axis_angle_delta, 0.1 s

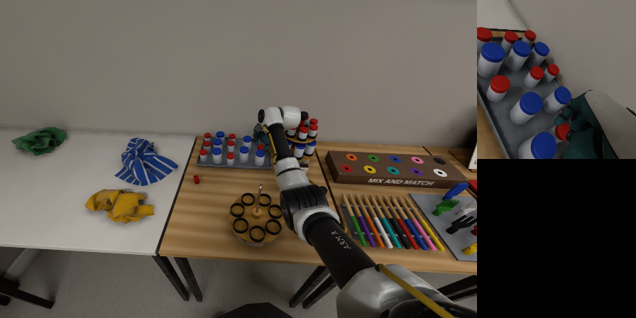R 681 -352 111, -1 2 -100, 99 13 0, 34, tips 15 13 124, 15 80 125, 7 43 74, -10 40 66, -22 39 59. Base. Head -20 39. Camera 102 -33 642, 69 -26 -68, -34 -94 2

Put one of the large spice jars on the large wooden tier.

position: 0.8 -0.4 -0.1; rotation: -0.71 -0.32 -0.62 0.8; gripper: 3.4; thumb: 0.1 0.0 0.0; index: 0.0 0.0 0.0; middle: 0.0 0.0 0.0; ring: 0.0 0.0 0.0; little: 0.0 0.0 0.0
base: 0.0 0.0 0.0
